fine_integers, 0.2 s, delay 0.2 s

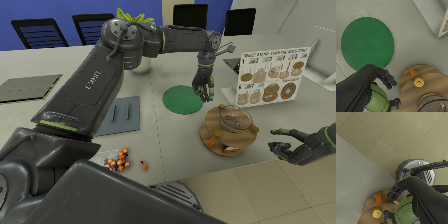R 378 -257 161, 65 40 -65, -56 -34 -76, 28, tips 15 25 124, 24 69 125, 7 68 125, -10 40 66, -21 39 60. L 505 -21 158, -63 -45 -64, -52 -36 77, 27, tips 15 -25 124, 24 -67 125, 7 -68 125, -10 -40 66, -22 -39 60. Base. Head 20 50. Camera 94 24 512, 60 22 -77, 34 -94 0
37826,-25717,16056,-20370,11475,-5214,2834,1516,2520,12407,2352,6869,12504,674,6838,12510,-966,4008,6635,-2079,3869,5967,50514,-2122,15764,20505,-10624,-4915,2717,1510,-2541,12424,2356,-6747,12545,651,-6770,12505,-966,-4017,6602,-2152,-3891,5975,0,0,0,3507,8791

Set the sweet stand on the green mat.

36878,-24526,12351,-20653,6001,-3295,2822,1527,2509,12408,2349,6873,12502,677,6853,12516,-974,3997,6679,-2053,3870,5969,50838,-1511,12157,20518,-6080,-3415,2821,1478,-2502,12444,2374,-6766,12517,649,-6817,12519,-967,-4019,6670,-2146,-3883,6013,-7,5,1,3507,8788
